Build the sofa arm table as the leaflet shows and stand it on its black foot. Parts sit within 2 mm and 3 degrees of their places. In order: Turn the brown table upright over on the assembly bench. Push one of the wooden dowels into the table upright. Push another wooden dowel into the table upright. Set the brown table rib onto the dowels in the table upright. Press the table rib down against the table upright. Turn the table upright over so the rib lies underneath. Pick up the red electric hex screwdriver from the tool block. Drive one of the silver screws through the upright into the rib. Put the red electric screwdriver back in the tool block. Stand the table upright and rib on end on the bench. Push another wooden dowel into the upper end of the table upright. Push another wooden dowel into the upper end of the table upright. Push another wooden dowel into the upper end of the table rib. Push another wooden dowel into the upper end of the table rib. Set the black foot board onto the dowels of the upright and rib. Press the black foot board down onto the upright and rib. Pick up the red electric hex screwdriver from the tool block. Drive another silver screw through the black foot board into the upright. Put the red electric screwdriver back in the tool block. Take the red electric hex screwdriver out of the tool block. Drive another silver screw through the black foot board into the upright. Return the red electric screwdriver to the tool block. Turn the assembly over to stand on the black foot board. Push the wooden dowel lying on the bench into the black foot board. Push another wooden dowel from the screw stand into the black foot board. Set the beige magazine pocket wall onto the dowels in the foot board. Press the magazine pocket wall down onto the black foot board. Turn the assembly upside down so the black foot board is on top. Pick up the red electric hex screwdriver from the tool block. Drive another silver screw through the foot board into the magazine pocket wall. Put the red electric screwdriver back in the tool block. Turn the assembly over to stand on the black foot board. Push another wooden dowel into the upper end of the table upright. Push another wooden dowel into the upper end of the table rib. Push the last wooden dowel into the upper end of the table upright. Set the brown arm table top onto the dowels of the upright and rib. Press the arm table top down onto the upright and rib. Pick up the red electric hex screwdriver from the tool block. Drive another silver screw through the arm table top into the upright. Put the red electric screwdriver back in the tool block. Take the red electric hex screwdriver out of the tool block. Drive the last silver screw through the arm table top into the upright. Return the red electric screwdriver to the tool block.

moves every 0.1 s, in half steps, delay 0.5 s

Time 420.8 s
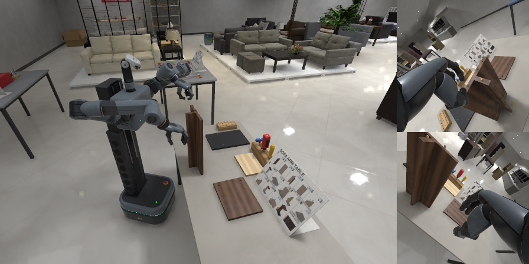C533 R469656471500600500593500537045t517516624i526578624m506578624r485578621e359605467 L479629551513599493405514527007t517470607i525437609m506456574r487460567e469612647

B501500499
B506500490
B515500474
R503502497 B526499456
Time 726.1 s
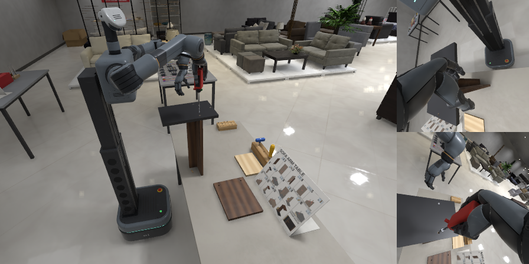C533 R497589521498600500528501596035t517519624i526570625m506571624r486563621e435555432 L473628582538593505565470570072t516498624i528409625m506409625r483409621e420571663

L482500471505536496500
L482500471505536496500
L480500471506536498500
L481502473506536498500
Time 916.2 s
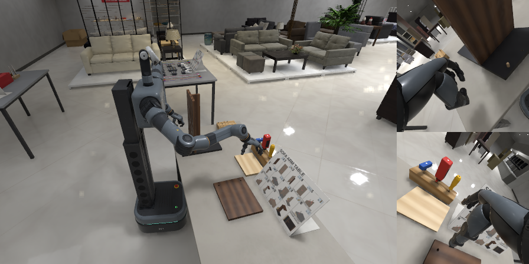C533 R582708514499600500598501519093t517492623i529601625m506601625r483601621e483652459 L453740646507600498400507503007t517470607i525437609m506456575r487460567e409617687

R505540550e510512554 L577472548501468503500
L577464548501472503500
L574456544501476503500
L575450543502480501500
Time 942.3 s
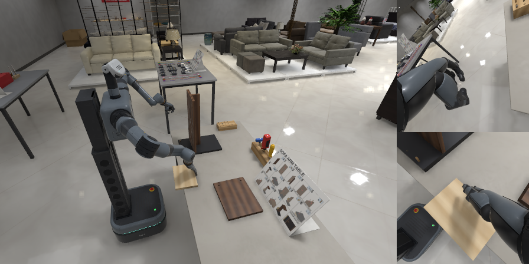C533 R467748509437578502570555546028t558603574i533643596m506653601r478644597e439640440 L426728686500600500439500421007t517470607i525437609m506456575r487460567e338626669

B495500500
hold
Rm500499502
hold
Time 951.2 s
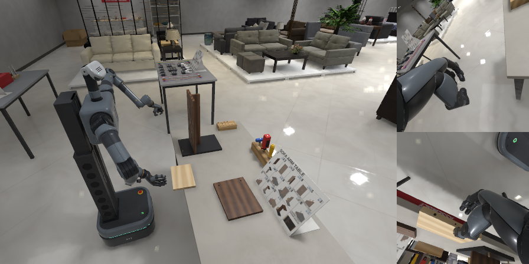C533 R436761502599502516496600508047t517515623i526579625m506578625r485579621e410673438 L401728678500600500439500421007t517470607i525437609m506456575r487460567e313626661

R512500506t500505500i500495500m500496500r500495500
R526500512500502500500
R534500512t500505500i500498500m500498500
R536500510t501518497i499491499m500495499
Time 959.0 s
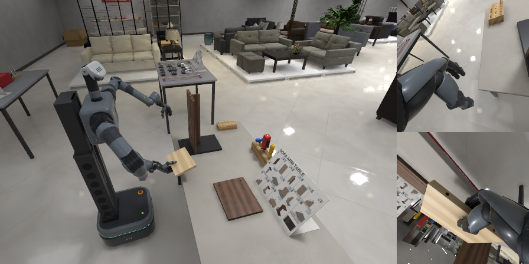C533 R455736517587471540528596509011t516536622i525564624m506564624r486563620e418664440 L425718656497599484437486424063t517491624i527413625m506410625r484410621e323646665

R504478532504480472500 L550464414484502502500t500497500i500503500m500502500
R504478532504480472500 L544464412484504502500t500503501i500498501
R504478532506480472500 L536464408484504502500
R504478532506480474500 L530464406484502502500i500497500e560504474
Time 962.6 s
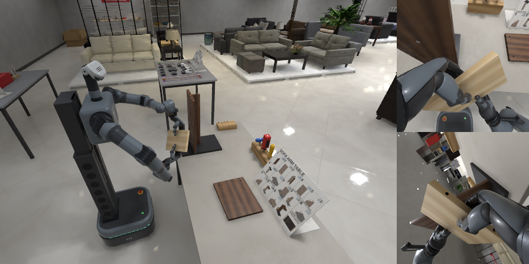C533 R455718543513422561569551551011t517536622i525564624m506564624r486563620e428670459 L461702557489576435433447449037t517480624i526427625m506426624r485426621e383672636

Lt500496500i500505500m500505500r500504500
Lt500496500i500505500m500505500r500504500
Lt500496500i500505500m500505500r500504500
Lt500496500i500505500m500505500r500504500
Lt500498500i500501500m500501500r500504500
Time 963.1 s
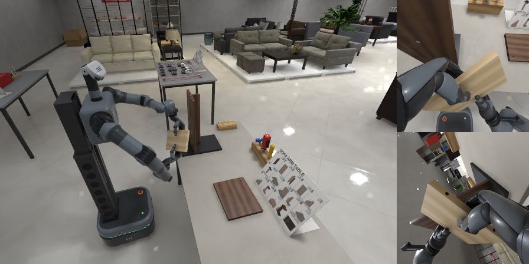C533 R455718543513422561569551551011t517536622i525564624m506564624r486563620e428670459 L461701557489576435432447449027t517475624i525432625m506431624r485431621e383672636

Lt501482494i499509497m500504498r501507500
Lt504465484i498519492m500509495
Lt507454473i498527487m500514493r501507497
L500500500r501509496
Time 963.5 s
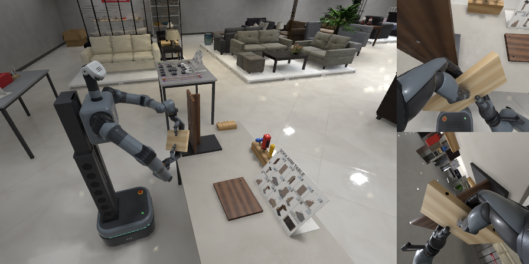C533 R455718543513422561569551551011t517536622i525564624m506564624r486563620e428670459 L461701557489576435433447449017t517470624i525437625m506437625r486435621e383672636

Lt507456474i498528486m500515493
Lr501508497
hold
hold
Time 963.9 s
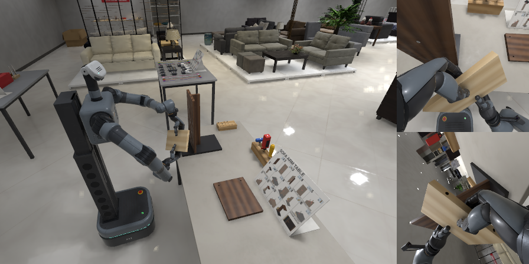C533 R455718543513422561569551551011t517536622i525564624m506563624r486562620e428670459 L461702557489576435432447449012t517467623i525439625m506439624r486439622e383672636

hold
hold
L496498502
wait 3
R500500500t502523490i499486495m500493497r500497499
Rt500499500i500499500m500499500r500499500
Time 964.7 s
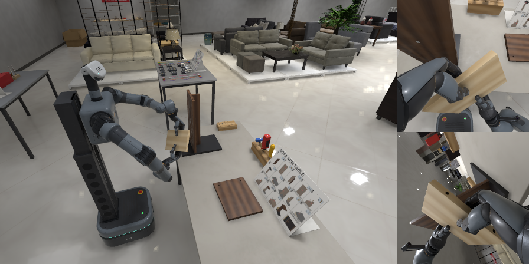C533 R455718543513422561569551551011t518536622i525564624m506563624r486562620e428670459 L461702557489576435432447449011t517467623i525439625m506439624r486440621e383672636

Ri500501500m500501500r500501500
Rt500499500i500502500m500502500r500502500
Rt500500499i500502500m500503500r500503500
Rt500498500i500502500m500503500r500503500
Rt500488500i501509500m500508500r499509501
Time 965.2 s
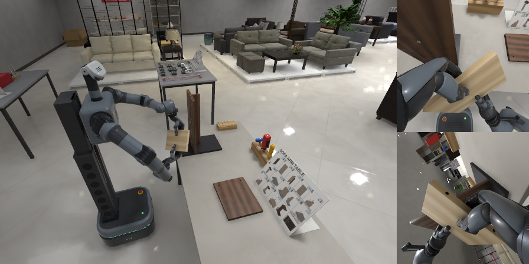C533 R455718543513422561569551551012t517536623i525565624m506564624r486562620e428671460 L460702557489576435432447449011t517467623i525439625m506439624r486440621e383672636

Rt500487501i501513500m500508500r499509501
Ri501509500m500505500
Ri500502500
Ri500496500
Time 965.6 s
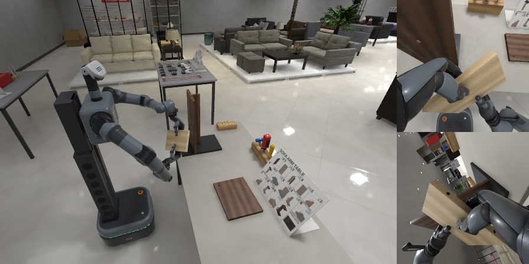C533 R456718543513421561569551551017t517533623i525567624m506566624r486564620e428671460 L460702557489576435433447449011t517466623i525439625m506439624r486440621e383672636

Ri500495500
hold
hold
hold
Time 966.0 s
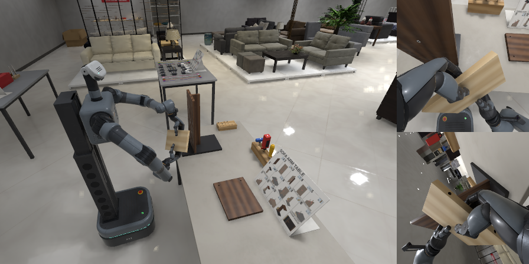C533 R455718543513421561569551551039t517521623i526579624m506574624r485573621e428671460 L460702557489576436432447449011t517467623i525439625m506439624r486440621e383672636

hold
R498508492
R494524480
R492536470
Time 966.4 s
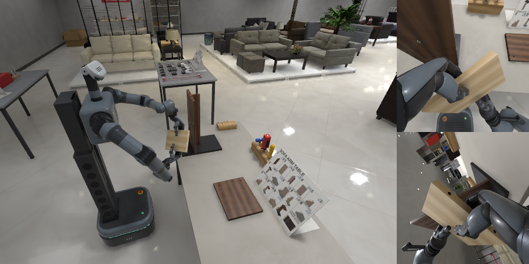C533 R455718543513421561569551551037t517520623i526574624m506574624r485574621e428671459 L460702557489576436432447449011t517467623i525439625m506439624r486440621e383672636

R492540468
R492540470500498500500 L498500508504504498500
R490540474500496502500 L496502522512510494500
R486532484498488506500 L494504532518516492500
R480520500498480508500 L492504536520518490500
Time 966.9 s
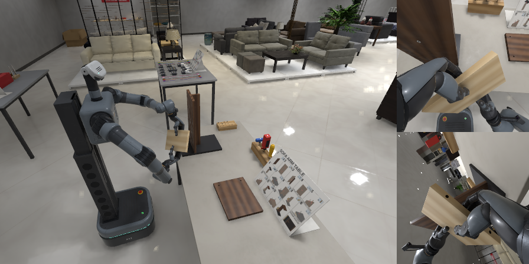C533 R455722540513421561569551552037t517520623i526574624m506574624r485574621e427672459 L460702557489576436432447449011t517467623i525439625m506439624r486440621e383672636

R478508514500474510500 L492504534520518490500
R478508518498472510500 L494506534520518490500
R480506518498472510500 L494506532520516490500
R478504518498472510500 L492506532520516492500
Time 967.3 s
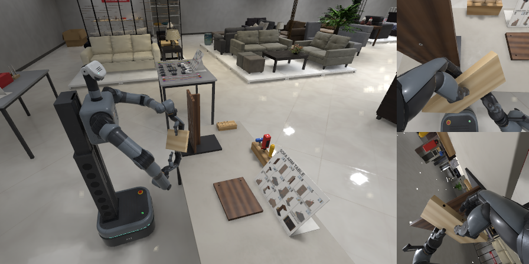C533 R453731533512422561567552553037t517520623i526574624m506574624r485574621e424677460 L460703560488580441428452449011t517467623i525439625m506439624r486440621e382671637

R478504518498472510500 L492506534522518492500
R478504520498472510500 L492506534522518490500
R482504516500478508500 L492506532520518490500
L492506532520518490500
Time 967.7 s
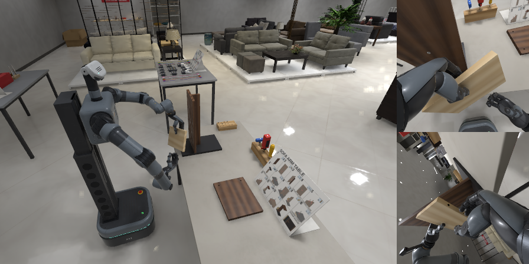C533 R447734537504423564549557566037t517520623i526574624m506574624r485574621e426676462 L458705569488590459417468454011t517467623i525439625m506439624r486440621e379668642

L492508534520518490500
L496512536520516492500e484482520
L500518536520516492500e486488516
Re504496506 L508524536518514492500e486498512
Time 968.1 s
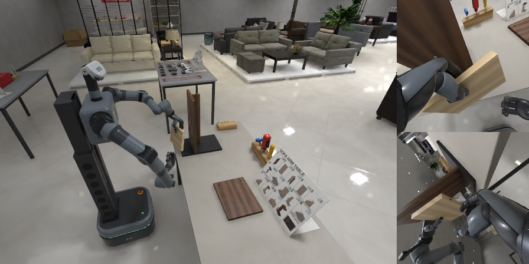C533 R443735540498424565532561573037t517520623i526574624m506574624r485574621e428675465 L457707576490596473411480460011t517467623i525439625m506439624r486440621e377666645

L510530532514512494500e488500508
L512532526510510494500
L508530518508506496500
L502524508
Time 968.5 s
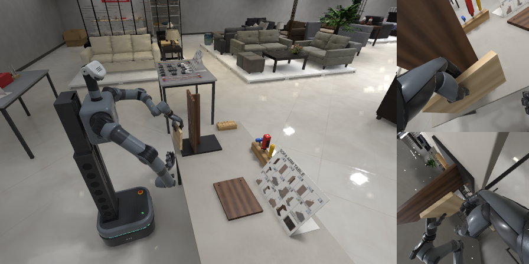C533 R442735541497423564530561574037t517520623i526574624m506574624r485574621e428675466 L456710585495600492404493472011t517467623i525439625m506439624r486440621e373663650

L500516502
Lt508457475i498529486r501509496
hold
hold
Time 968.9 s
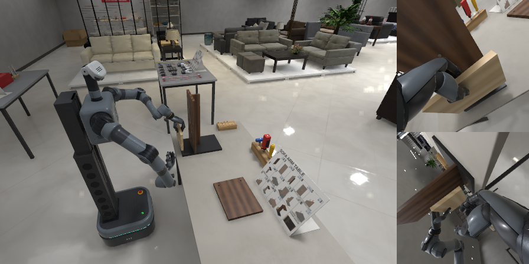C533 R443735541497424564530561574037t517520623i526574624m506574624r485574621e429675467 L459717591499600500402499478011t517467623i525439625m506439624r486440621e371664651

hold
hold
L500494498
Lm500513494r500506497
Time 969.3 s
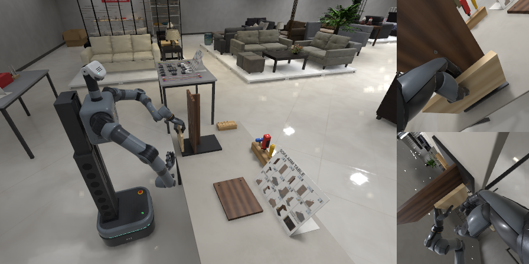C533 R443735541497423564530561574037t517520623i526574624m506574624r485574621e429675467 L459720592499600502402500478011t518467623i525439625m506440624r486441620e371665651

hold
hold
L502500500498504498500
L504504502498506498500
L502506502498506498500
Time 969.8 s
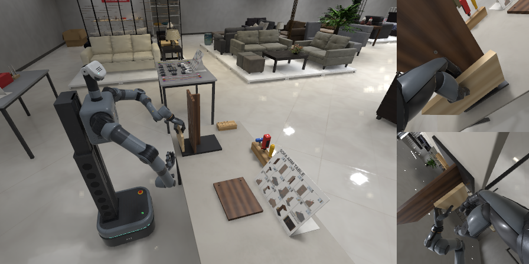C533 R443735541497423564530561574037t517520623i526574624m506574624r485574621e429675467 L459720592499600501402500478011t518467623i525439625m506440624r486442620e371665651

L502504502496506498500
L504504502496506500500
L504504502498504500500
Lt505457475i498529485r500505498
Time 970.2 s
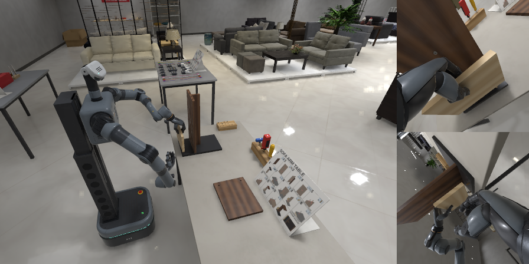C533 R443735541497423564530561574037t517520623i526574624m506574624r485574621e429675467 L459720592500600501402500480011t518467623i525439625m506440624r486441620e370665651

hold
hold
L498500500
L498504500
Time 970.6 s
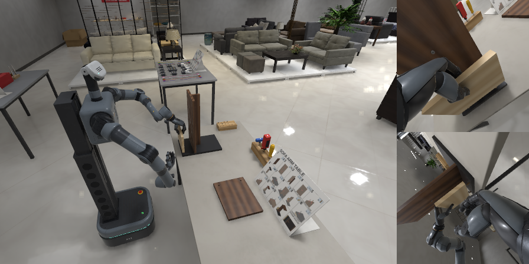C533 R443735541497423564530561574037t517520623i526574624m506574624r485574621e429675467 L460722592500600498401500484011t518467623i525439625m506440624r486441620e369666651

L500506500
L500504500
L498504500
L498504500
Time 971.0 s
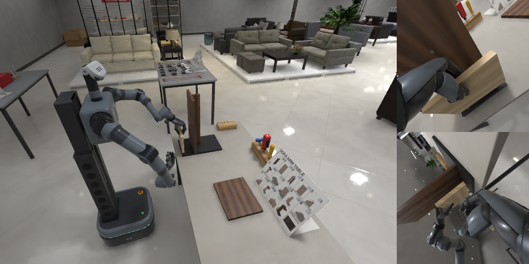C533 R443735541497423564530561574037t517520623i526574624m506574624r485574621e429675467 L460723592501600498401500485011t517467623i525439625m506440624r486441620e369666651

L498506500
L498510502
L498514504
L498518504
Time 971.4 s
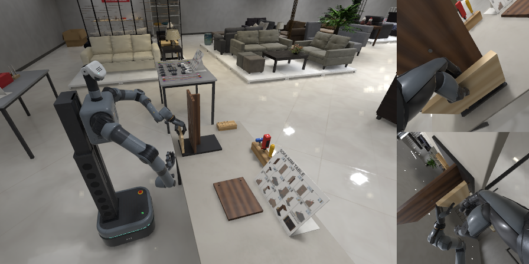C533 R443735541497423564530561574037t517520623i526574624m506574624r485574621e429675467 L461724592501600498401501485011t517467623i525439625m506440624r486441620e369667651

L498522504
L498526504
L496530506498500502500
L496532506t506456473i498528486m500514493r500504499
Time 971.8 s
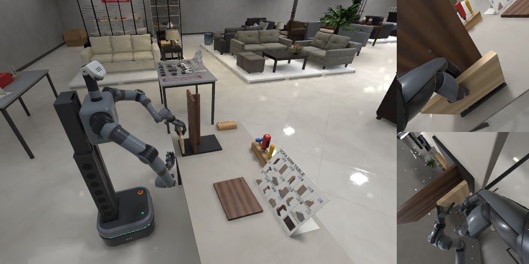C533 R442735540497423564530561574037t517520623i526574624m506574624r485574621e429675467 L461724592502600498401501485011t518467623i525439625m506440624r486441620e369667651

L496532506
L496532506500500504500
hold
hold
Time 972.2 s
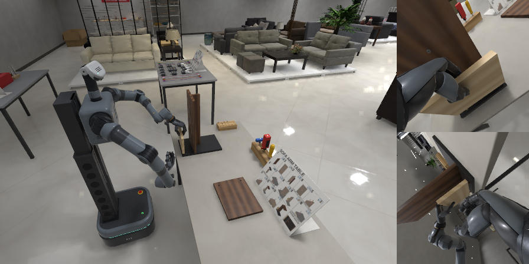C533 R442735540497423564530561574037t517520623i526574624m506574624r485574621e429675467 L461725591502600498401502485011t518467623i525439625m506440624r486441620e369668650

L494526506
L494520506
L496514506500500502500
L496508506500500500500
L496502506
L498496506498500500500
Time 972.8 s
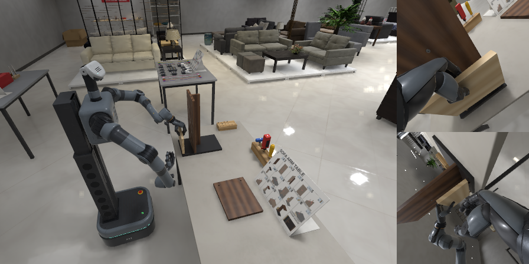C533 R442735540497423564530561574037t517520623i526574624m506574624r485574621e429675467 L461725591503600498401502486011t518466623i525438625m506440624r486441620e369668651

hold
hold
hold
L500496500502500500500
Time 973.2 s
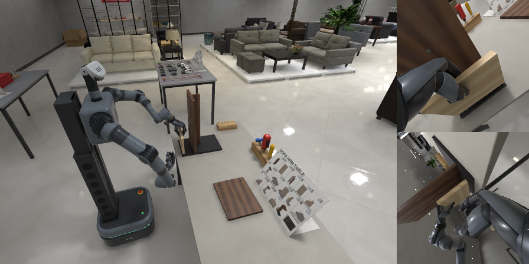C533 R443735540497423564530561574037t517520623i526574624m506574624r485574621e429675467 L461725591503600498401503486011t518466623i525438625m506439624r486441620e368668651

L500496498
L500496498502500500500
L498496496
L498496498500498500500
L498496498
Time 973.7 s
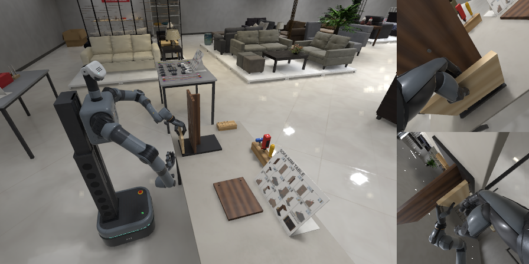C533 R443735541497423564530561574037t517520623i526574624m506574624r485574621e429675467 L461724592503600497401502486011t518466623i525438625m506439624r486440620e368668651

L498496498500498500500
Lt507456474r500506498
hold
hold
